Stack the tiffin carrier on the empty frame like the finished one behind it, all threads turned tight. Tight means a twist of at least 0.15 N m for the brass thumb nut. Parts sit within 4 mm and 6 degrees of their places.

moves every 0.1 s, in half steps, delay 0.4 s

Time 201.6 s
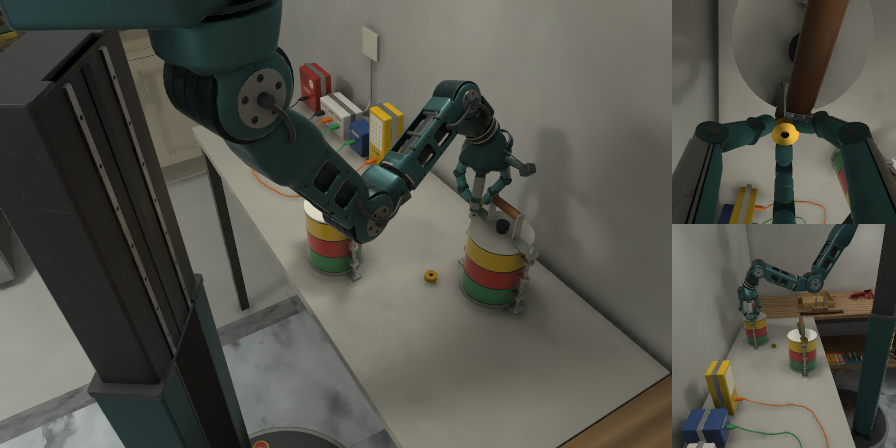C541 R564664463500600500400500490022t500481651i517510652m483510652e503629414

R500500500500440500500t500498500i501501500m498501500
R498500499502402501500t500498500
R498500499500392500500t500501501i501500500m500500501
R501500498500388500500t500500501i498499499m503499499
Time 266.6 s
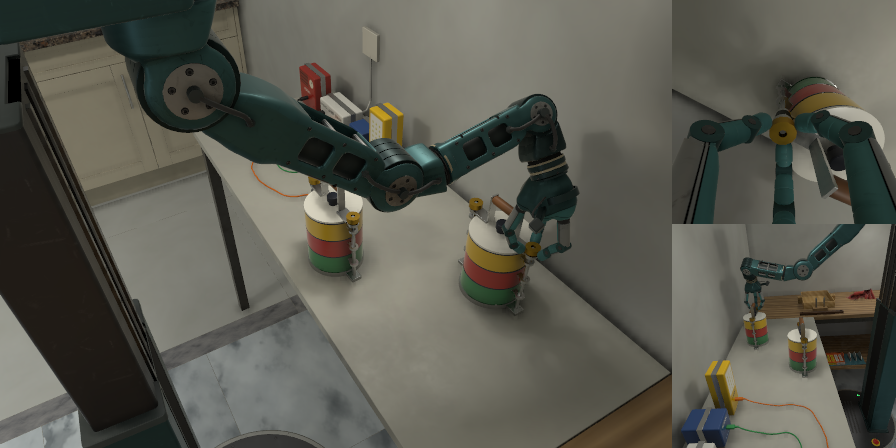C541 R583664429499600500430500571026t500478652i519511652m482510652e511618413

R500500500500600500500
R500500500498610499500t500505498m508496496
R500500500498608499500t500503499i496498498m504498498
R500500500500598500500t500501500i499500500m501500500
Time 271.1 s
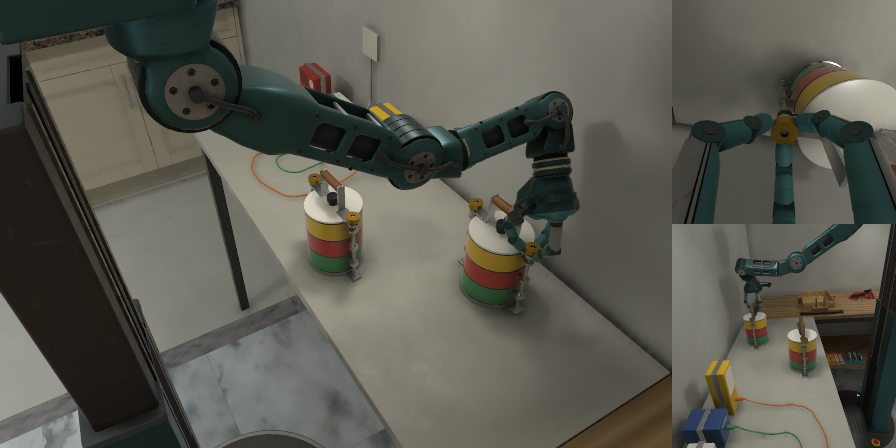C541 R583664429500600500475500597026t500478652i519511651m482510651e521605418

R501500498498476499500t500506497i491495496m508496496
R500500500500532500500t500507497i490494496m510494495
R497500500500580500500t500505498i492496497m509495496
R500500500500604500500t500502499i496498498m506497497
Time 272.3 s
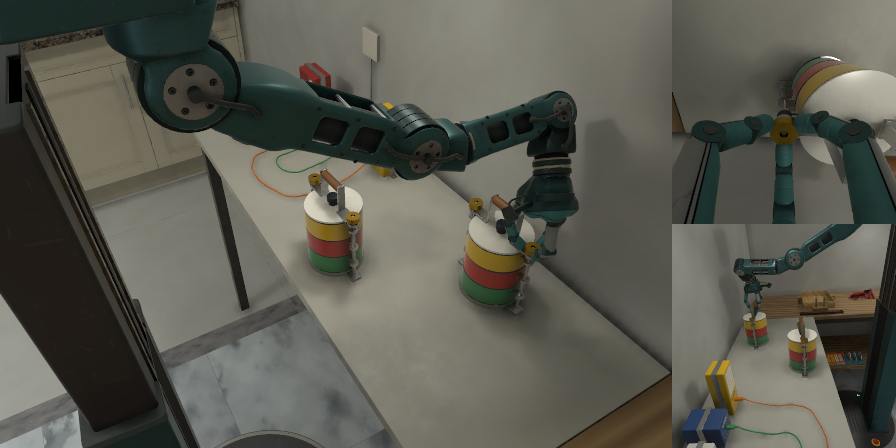C541 R583664429500600500499500600025t500479651i518510651m482510652e523600419

R500500500500390500500t500500501i499500500m501499499
R500500500500410500500t500504499i495497499m506497498
Rt500508497i490494496m509495495
R500500497500510500500
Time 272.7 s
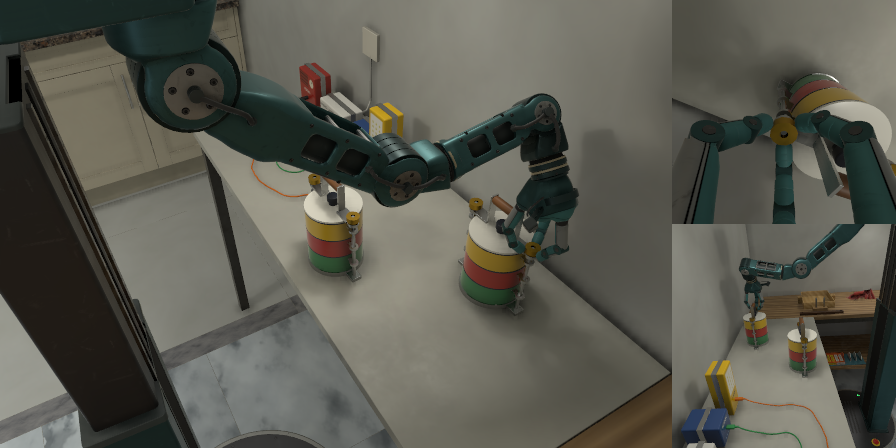C541 R583664429500600500447500585026t500478651i519511651m482511651e516612416

R501500498500562500500t500505498i493496497m507496497
R500500500500596500500t500505498m508495497
R500500500498608499500t500506498i493496497
R501500498498606499500t500504499i495497498m505497498
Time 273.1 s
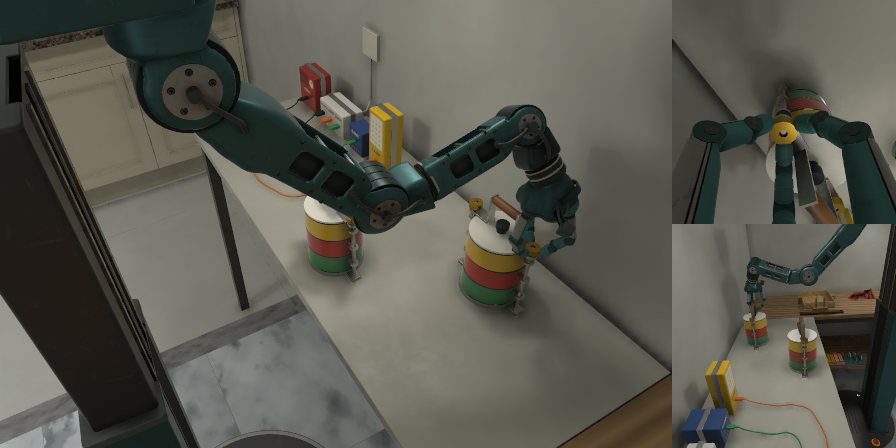C541 R583664429500600500413500550022t500480651i517510651m484509651e509620411

R501500498498596499500t500501500i499500500m501500500
R500500497499566502500t500499500i501500500m499501500
R498500499499500502500
R500500500502442501500
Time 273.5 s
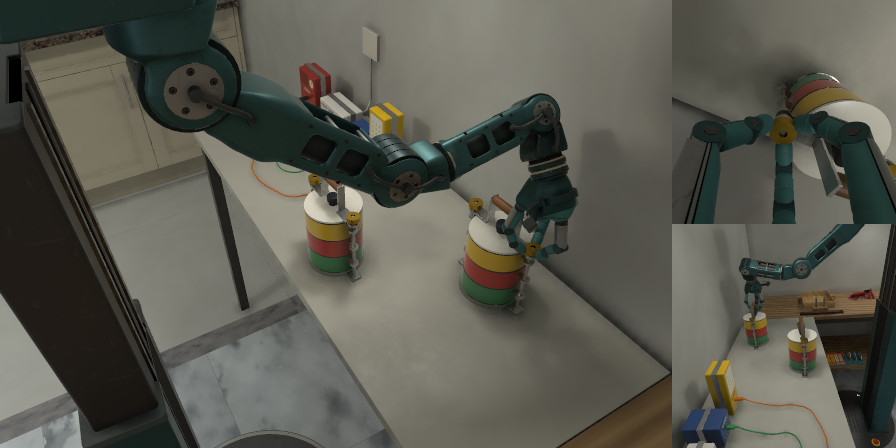C541 R583665429500600500464500593022t500480651i517510651m484509651e516612416

R498500499502408501500
R498498499500396500500t500498501i502501501m500500501
R498500499500396500500t500500501i499500500m501500500
R500502500500404500500t500503499i495497498m505497498
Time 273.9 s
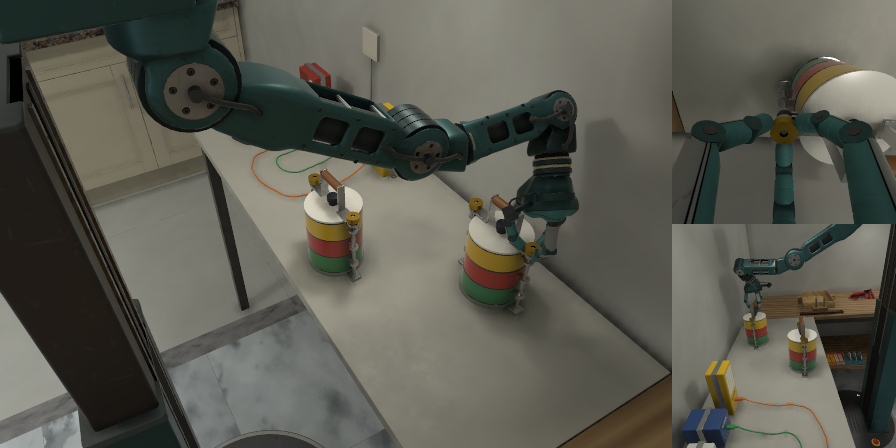C541 R583665429499600500480500598025t500478652i518511651m483510651e520605418

R501500498501438498500t500508497i491495496m510494495
R501500498501476498500i491495496
Rt500503499i495497498m505497498
hold
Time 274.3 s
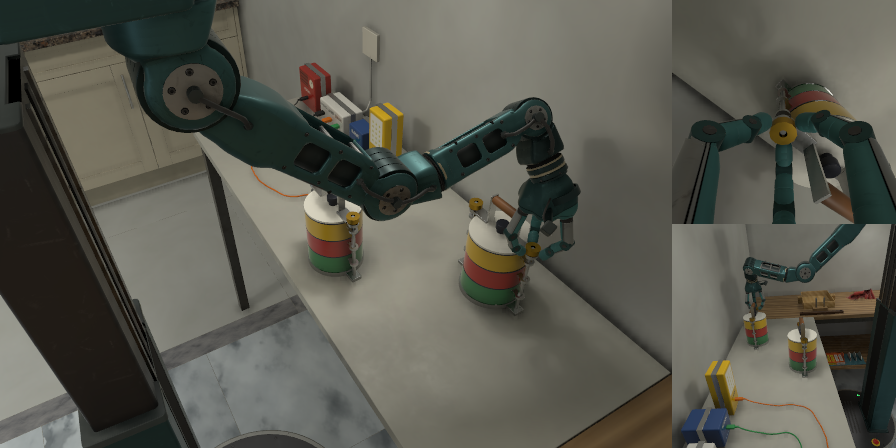C541 R583664429499600499420500559025t500478652i518511652m483510652e510619413

R500498500500506500500t500504498i493496497m507496497
R500500500500540500500
R500500500500580500500
R502500501498604499500t500503499i495498498m506497497
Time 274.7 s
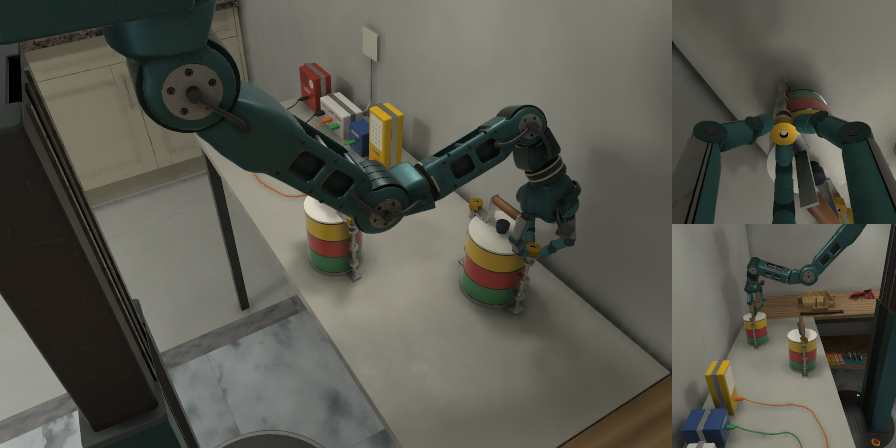C541 R583665429500600500414500550023t500480652i517510651m483510651e509620411

R502500501497608500500i496498498m505497498
R500498500500602500500t500501499i498499499m502499499
R501498498500584500500t500500499i501500500m499500500
R501500498500522500500t500499500m499501500
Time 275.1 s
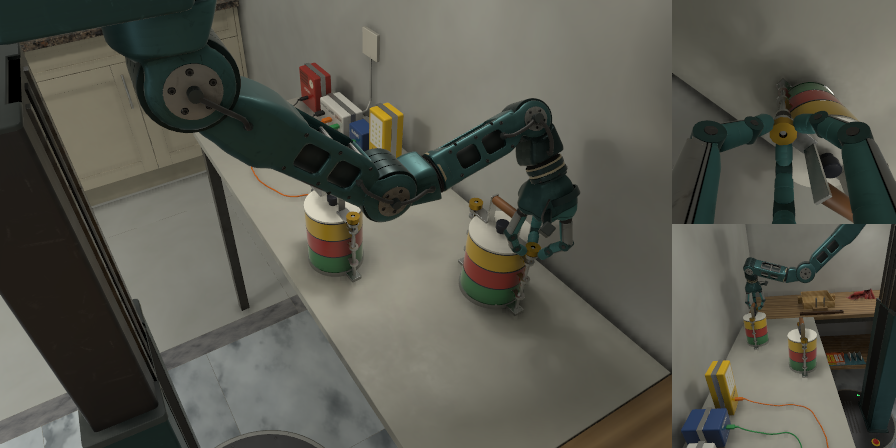C541 R583665429500600500448500585023t500480651i517510651m484509651e515613416

R501500498500454500500
R497502500500412500500
R497498500500396500500t500499501i502501501m499501501
R498500499500392500500t500503501m502499501
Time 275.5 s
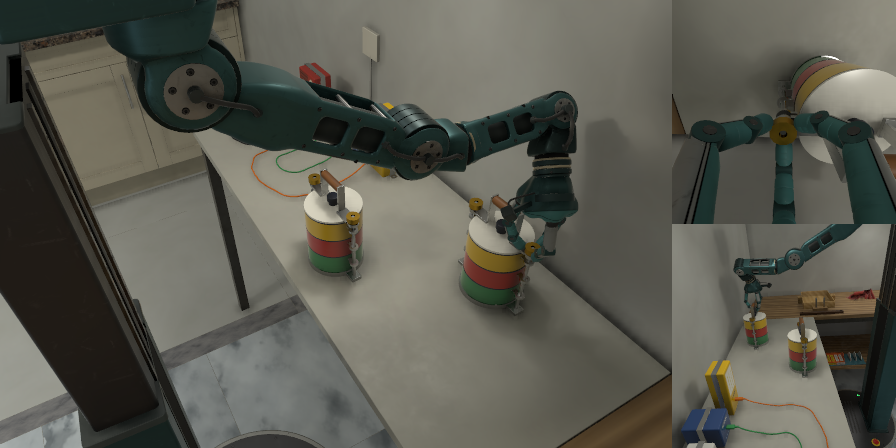C541 R583664429500600500500500600025t500479651i518511651m483510652e523601419

R500500497500392500500m499501501
R500500497500426500500t500501500i499499500m501500500
R500500500498476499500t500503498i494496498m505497498
R499502502500534500500t500505497i491495496m509495495
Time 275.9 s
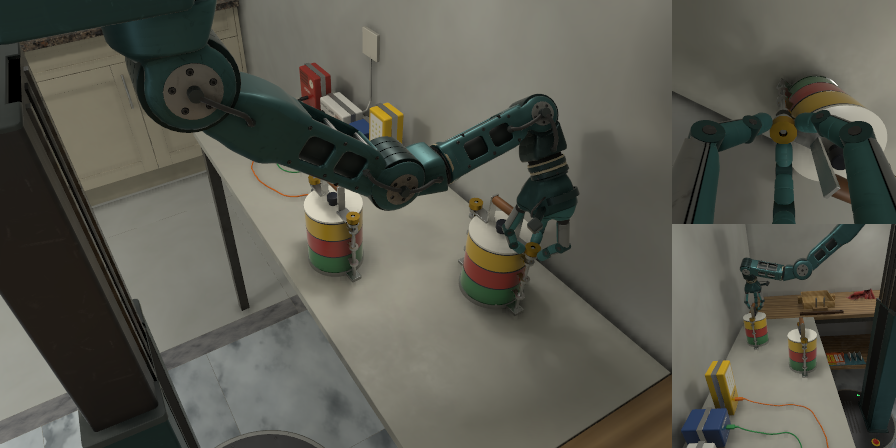C541 R583664429499600500432500573027t500478652i520512652m482510652e512616414

R499502502500580500500t500503498i495497498m506497497
R500500500500602500500
R500500500500608500500t500503499
R500500500498604499500t500502499i498499499m502499499
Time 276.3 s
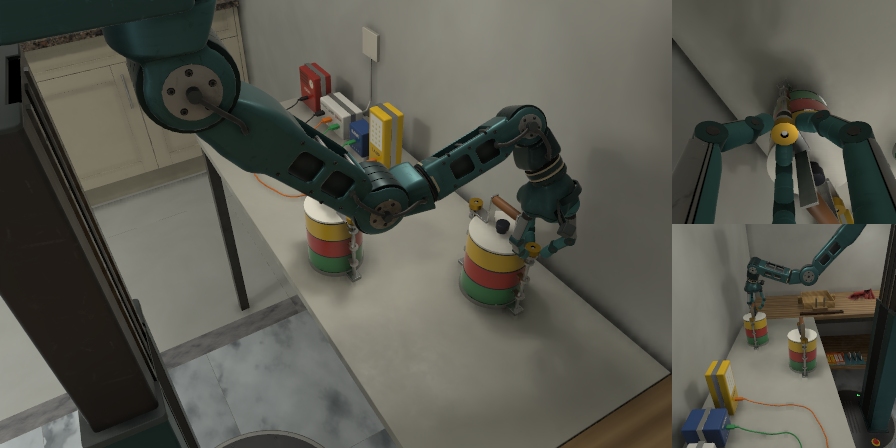C541 R583664429500600499414500552024t500480652i518510652m483510652e509620411

R502500501498592499500t500500501i500500499m499500500
R500498500500536500500t500499500i501501500
R500498500500466500500t500498500i502501500m498501500
R500502500500418500500
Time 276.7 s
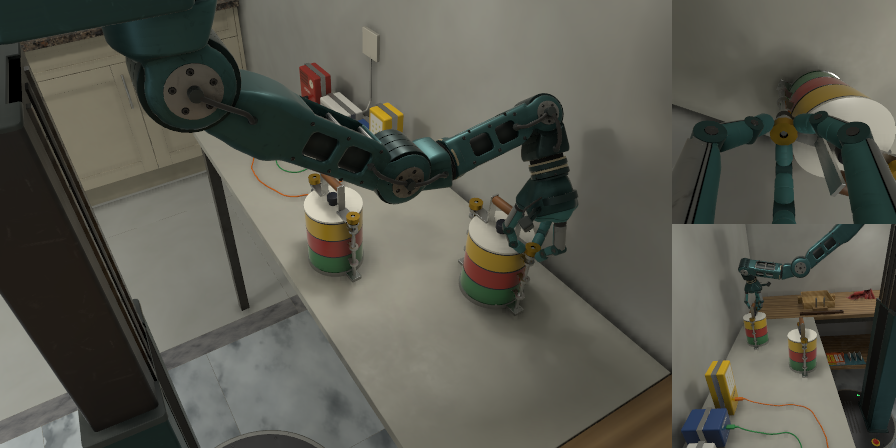C541 R583665429500600500471500596023t500479652i517510651m483510652e517610416

R498500499499398502500
R498500499499392502500t500504501i498499501m503498501
R498500499500390500500t500503501m503498501
R500500497501418498500t500504500
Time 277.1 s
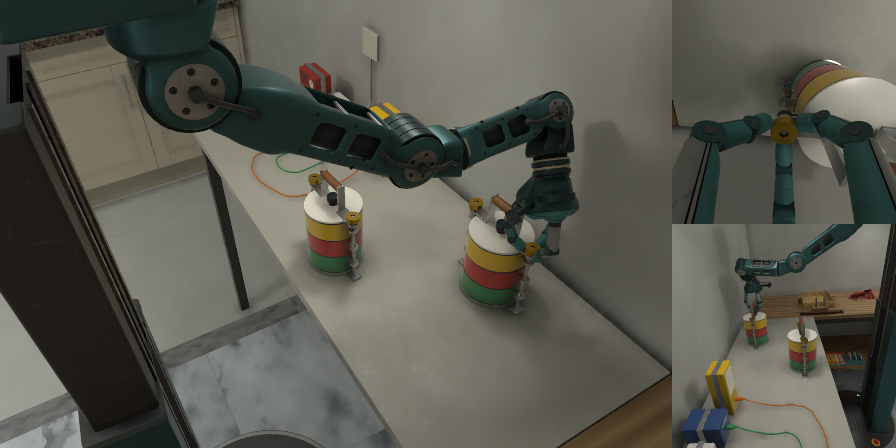C541 R583665429500600500479500598027t500478652i519511651m482510652e521604418

R501500498500466500500t500502499m502499499
R500500500500522500500t500505497i495497497m507496496
R499502502500572500500t500507497i491495495m511494494
R499500502500600500500t500505498i493496497m509495496
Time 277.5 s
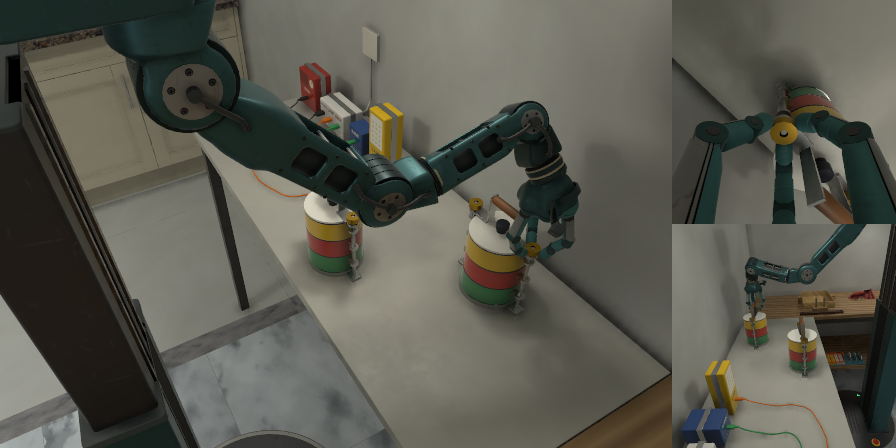C541 R583664429500600500417500555025t500479653i518511652m482510653e510618413

R499500502500608500500t500505498i494497497
R500498500498604499500t500503499i497498499m504498498
R500498500497596500500t500500499i499500500m499500500
R500498500499550502500t500499500i501500500
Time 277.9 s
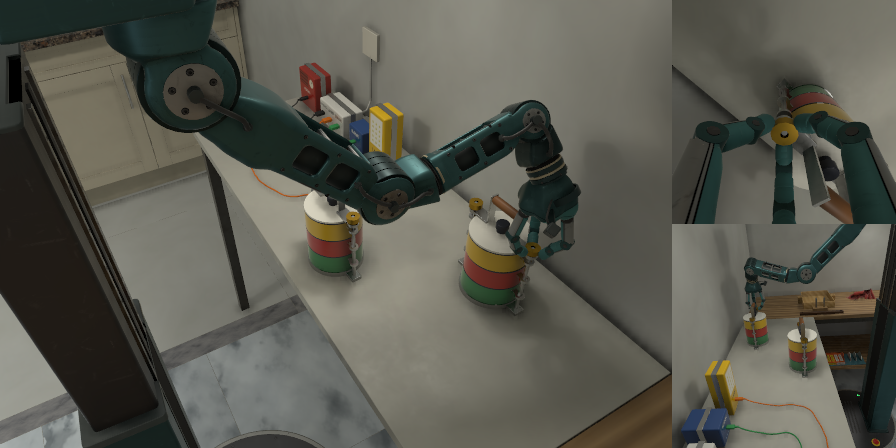C541 R583665429500600500433500575022t500480652i517510652m484509652e511618413

R499498502500478500500t500498500i501501500m498501500
R499500502502426501500t500498500i502501500m498501500
R497500500500402500500t500498500
R498500499500392500500t500504500i497498500m502499500
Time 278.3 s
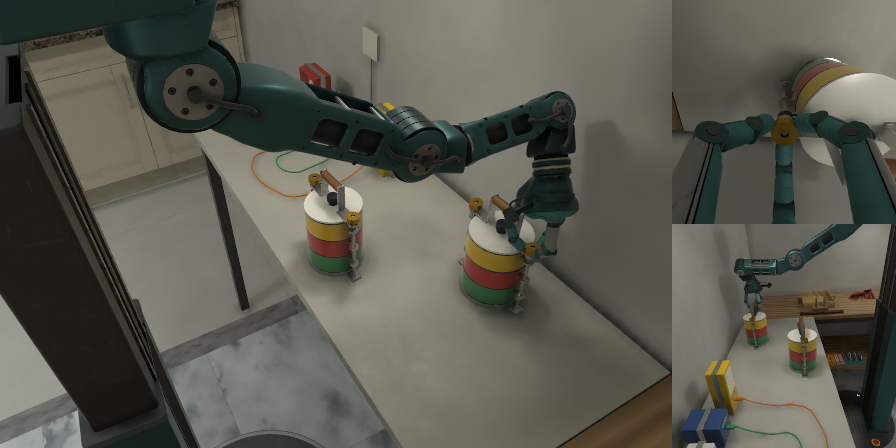C541 R583665429500600499498501600024t500479652i518510652m483510652e522602419

R497502498500390500500t500503500i496498499m504498499
R500500497500410500500t500506498i492496497m508495497
Rt500508496i491495495m511494495
R501500498500510500500
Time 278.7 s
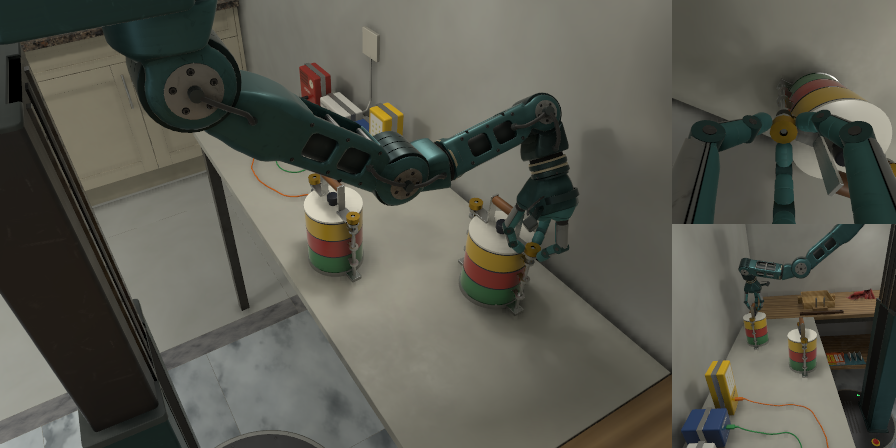C541 R583665429500600500447500585028t500477652i520511652m481511652e516611416

R500500500500562500500t500505498i493496497m508495496
R500500500500596500500t500503499i495497498m507496497
R501500498498608499500t500504498
R501500498498606499500t500503499i497498499m504498498
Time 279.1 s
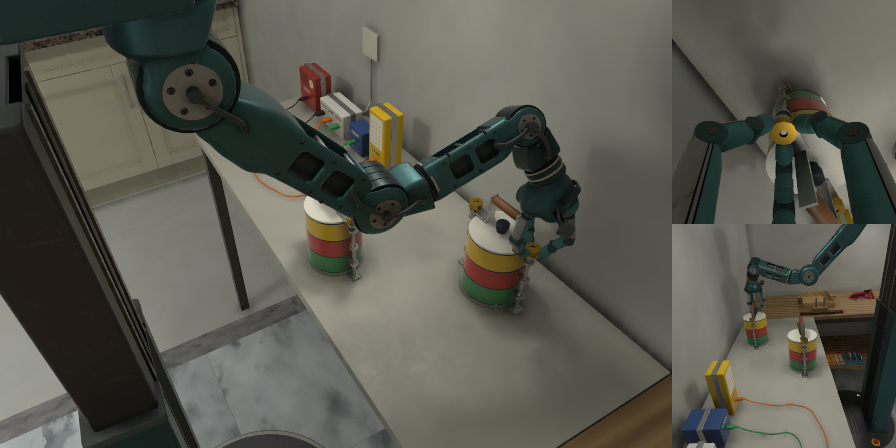C541 R583665429500600500413500550022t500480652i517510651m483510652e509621411

R500500500498596499500t500501500i499500500m501500500
R498498499500562500500t500499500i501500500m499500500
R498498499500494500500t500499500i501501500m499501500
R500500500502434501500t500498500i502501500m499501500
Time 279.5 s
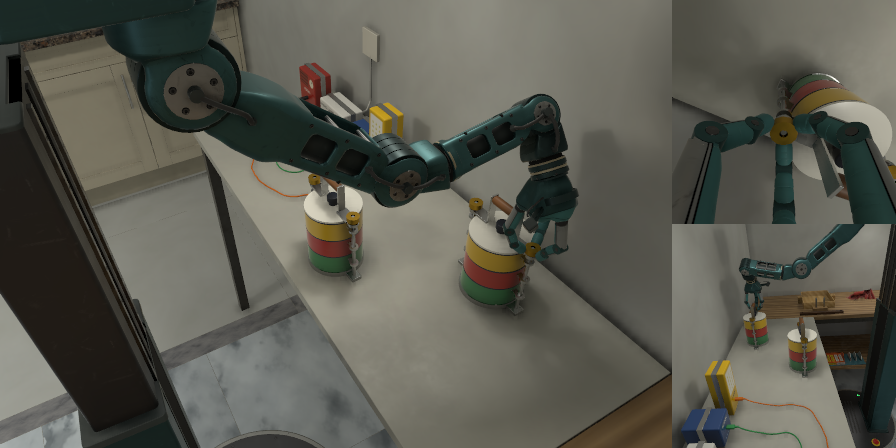C541 R583665429500600500464500593022t500480652i517510651m483510652e516612416

R498500499500404500500
R498500499500396500500t500503500m502499500
R498500499500396500500t500502499i498499499m503498499
R501500498500410500500t500505498i493496498m507496497
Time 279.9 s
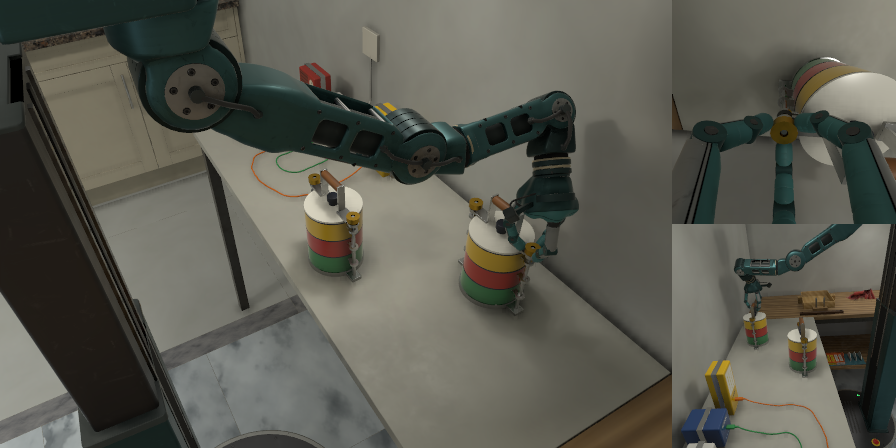C541 R583665429500600500476500597026t500478652i519511652m482510652e519607418

R501500498498448499500t500507497i490494496m511494495
hold
R500500500500498500500i491495496m510494495
hold
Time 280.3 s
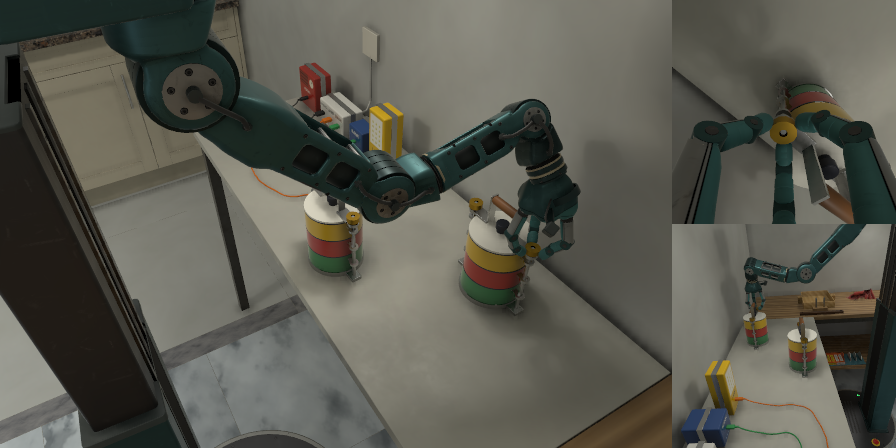C541 R583665429500600500418500557024t500479652i518510651m483510652e510619412

R501500498500510500500t500503499i495497498m506497497
R501500498500550500500
R500500500500588500500i494497498m507496497
R500500500500606500500m506496497
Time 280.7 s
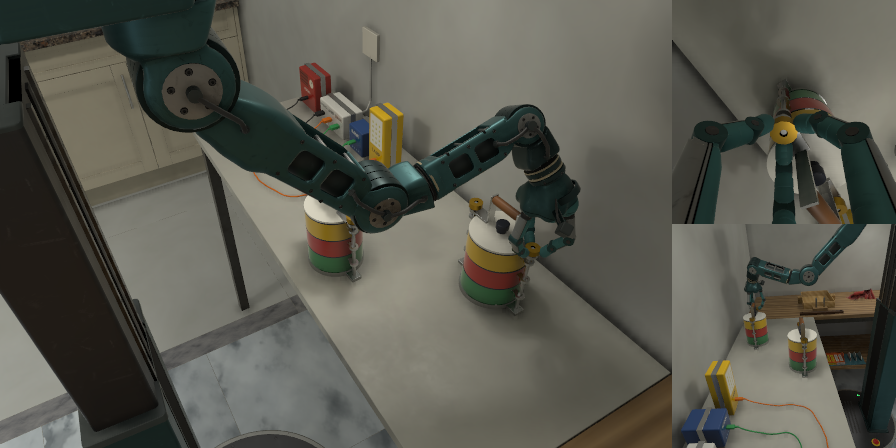C541 R583665429500600499414500550022t500480651i517510651m484509652e509620411

R500500500500608500500t500503499i496498498m505497498
R501500498500600500500t500501499i499499499m501499499
R500500497498574499500t500499500i501500500m499500500
R498500499500508500500t500498500i501501500m499501500
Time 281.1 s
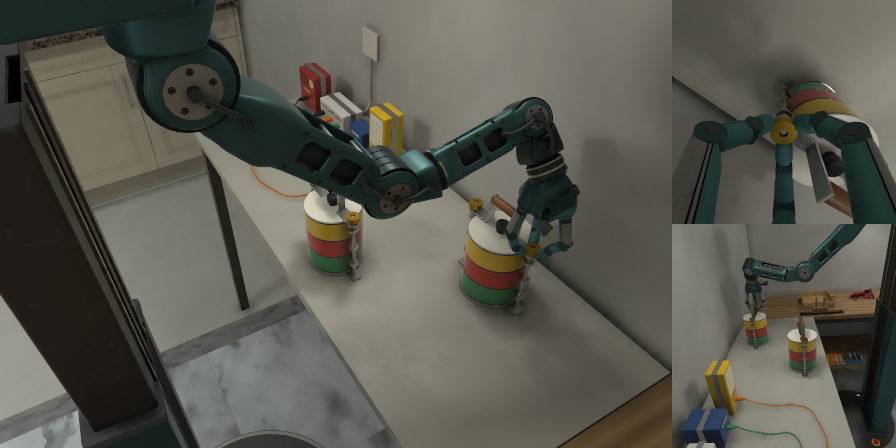C541 R583665429500600500443500582023t500480652i517510652m483510652e513616414

R500500500500446500500t500498500i502501500m499501500
R500500500500410500500
R498500499500398500500t500500501i501501501m501500501
R498500499500392500500t500503501m503499501
